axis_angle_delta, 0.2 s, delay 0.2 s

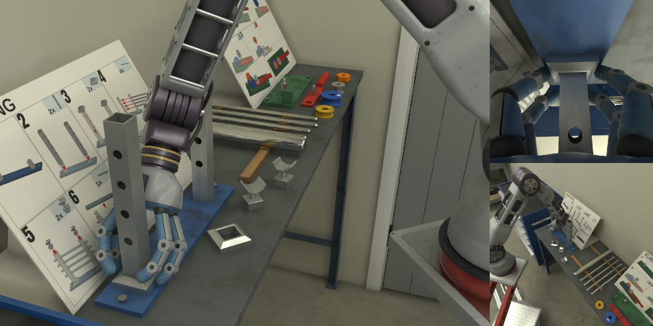R 763 -187 36, 40 49 -77, -77 64 1, 55, tips 18 -34 147, 18 38 146, -18 25 146, -18 -25 146. Base. Camera 819 445 539, -30 -83 -47, -94 34 0

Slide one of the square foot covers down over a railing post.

position: 0.0 0.0 -0.1; rotation: -0.70 -0.71 0.08 0.1; gripper: 7.3; thumb: 0.0 -0.6 0.0; index: 0.0 1.1 0.0; middle: 0.0 1.3 0.1; ring: 0.0 -1.3 0.1
base: 0.0 0.0 0.0
